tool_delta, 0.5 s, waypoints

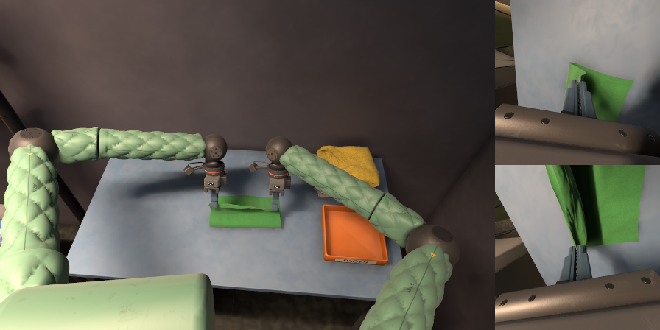R 83 1019 651, -5 91 -42, 8 42 90, 1. L -125 1020 664, -4 90 -42, 8 43 90, 2. Base. Camera 1097, -1 77 63, 100 1 0

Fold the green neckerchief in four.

R499546514516499501499 L501545514516500501503 B500500500
